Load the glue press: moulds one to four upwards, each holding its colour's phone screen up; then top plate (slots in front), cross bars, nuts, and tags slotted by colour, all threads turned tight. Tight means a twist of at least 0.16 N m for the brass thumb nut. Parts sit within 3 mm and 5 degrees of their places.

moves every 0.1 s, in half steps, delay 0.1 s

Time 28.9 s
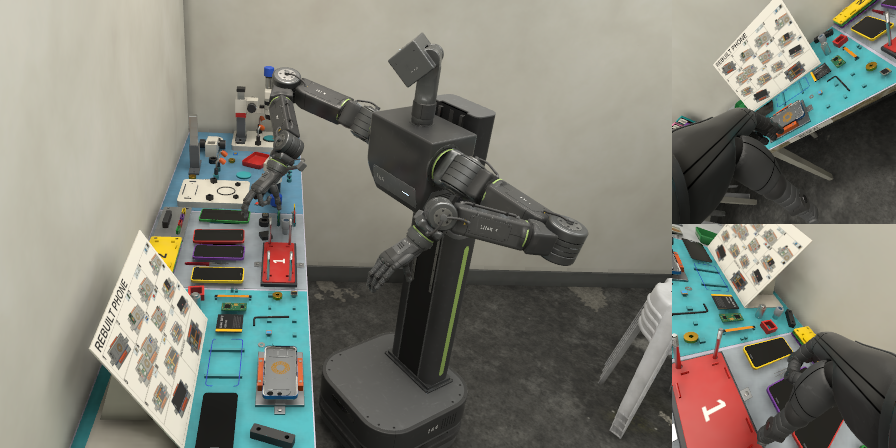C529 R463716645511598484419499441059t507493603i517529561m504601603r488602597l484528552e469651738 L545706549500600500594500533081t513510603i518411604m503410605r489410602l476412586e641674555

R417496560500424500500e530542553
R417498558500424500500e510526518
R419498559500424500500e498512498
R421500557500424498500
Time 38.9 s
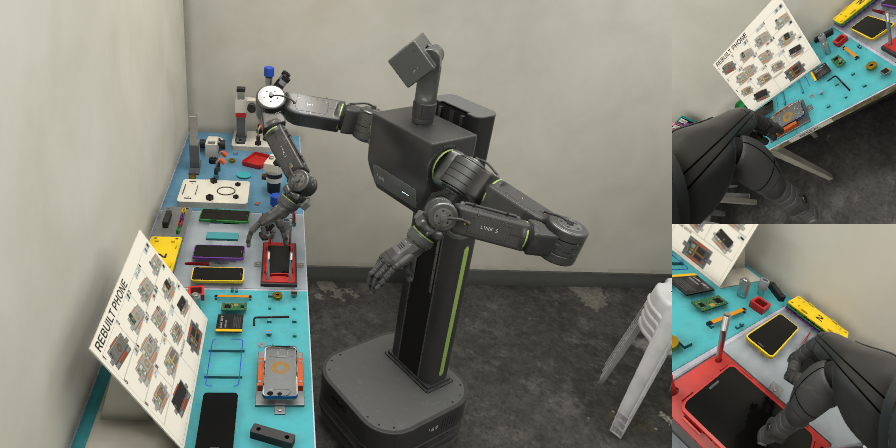C529 R465737634504597477403499476060t506493603i517529561m504602603r488602597l484528552e460658710 L545706548500600500594500533081t513510603i518411604m503410605r489410602l476412586e641674555

R347498487503502503500e500514510
R347498487503504503500e498500484
R347498485503504503500
R347498483503502503500
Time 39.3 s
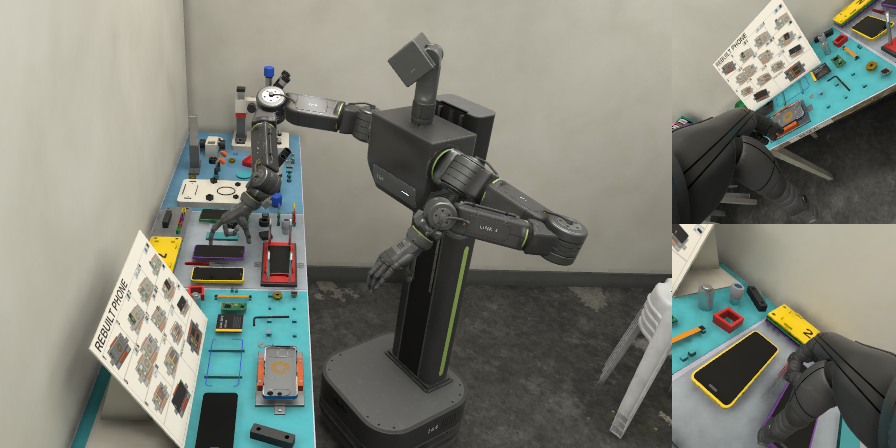C529 R438736632504598479403499477060t506493603i517529561m504602603r488602597l484528552e460660714 L545706548500600500594500533081t513510603i518411604m503410605r489410602l476412586e641674555

R347498485503502503500
R349498485503502503500e497514433
R355500486503504503500e498526416
R378498487e503528421
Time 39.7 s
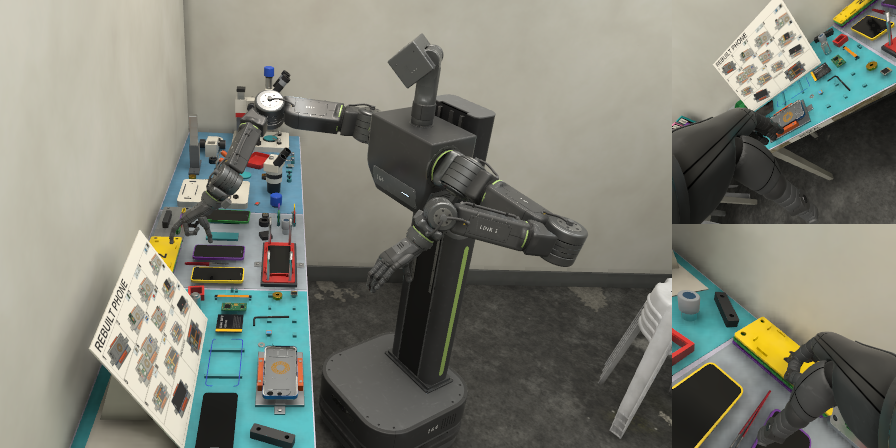C529 R410736629503598482402499479060t506493603i517529561m504602603r488602597l484528552e459661706 L545706548500600500594500533081t513510603i518411604m503410605r489410602l476412586e641674555

R408500490
R446500496501502504500
hold
R496502501
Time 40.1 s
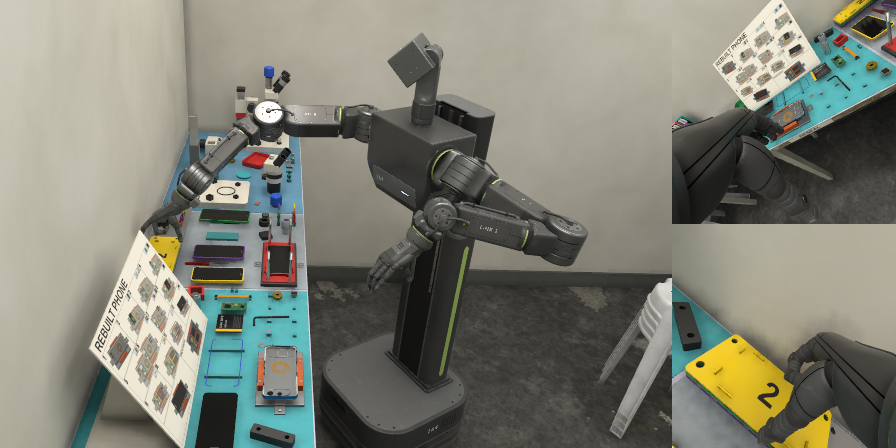C529 R393736627502598482402499480060t506493603i517529561m504602603r488602597l484528552e460666694 L545706548500600500594500533081t513510603i518411604m503410605r489410602l476412586e641674555

hold
hold
hold
hold
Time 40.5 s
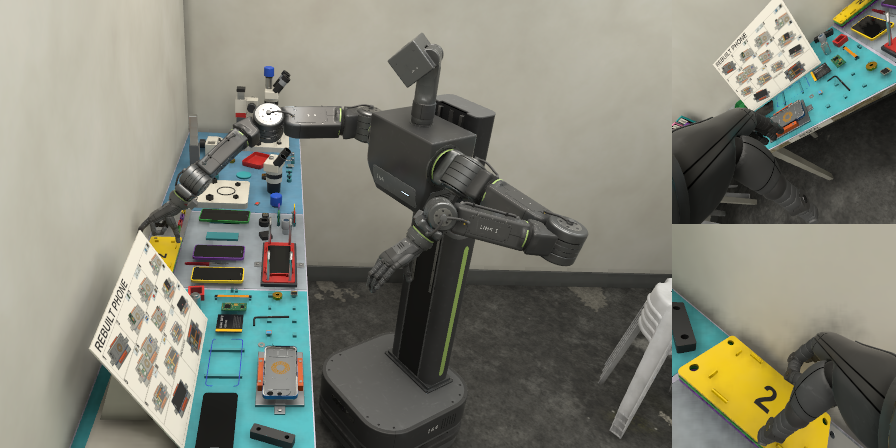C529 R391736627501598483402497480060t506493603i517529561m504602603r488602597l484528552e460667693 L545706548500600500594500533081t513510603i518411604m503410605r489410602l476412586e641674555

hold
R502500502
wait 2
R506518501500498500500
R508538500
R508552500
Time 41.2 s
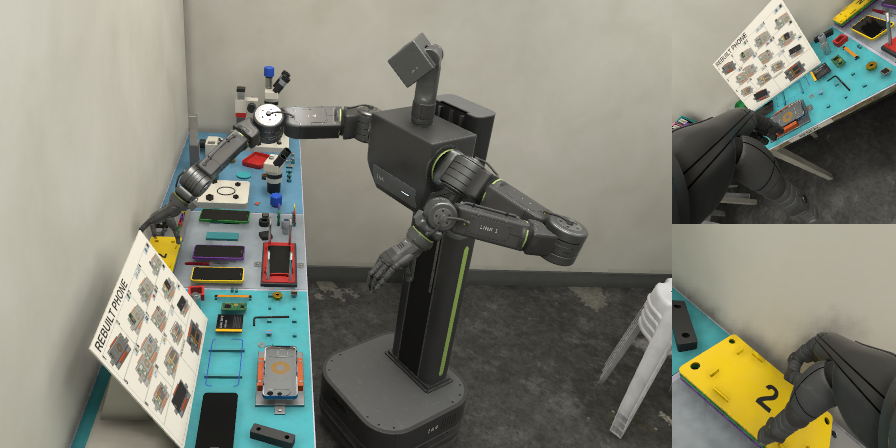C529 R391738627501599483402498480060t506493603i517529561m504602603r488602597l484528552e460667693 L545706548500600500594500533081t513510603i518411604m503410605r489410602l476412586e641674555

R506552499
R506544501
R504534501
R502520502
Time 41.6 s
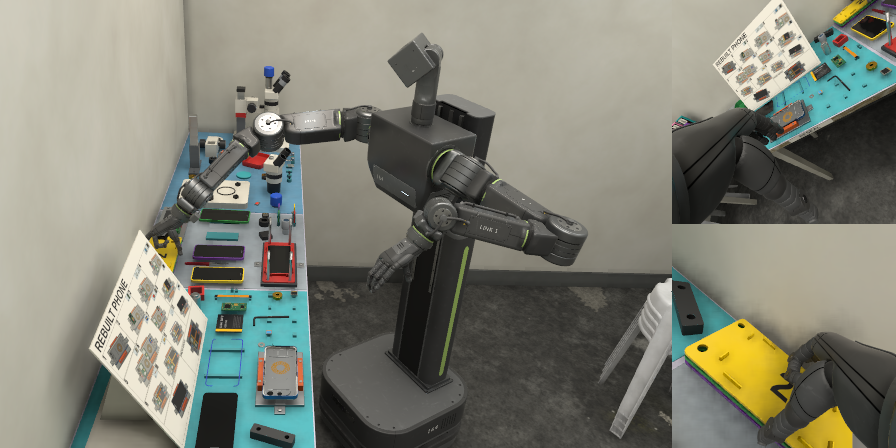C529 R392746626501599483402498479060t506493603i517529561m504602603r488602597l484528552e460673691 L545706548500600500594500533081t513510603i518411604m503410605r489410602l476412586e641674555

hold
hold
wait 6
Rt501507501m500492503r501492503
hold
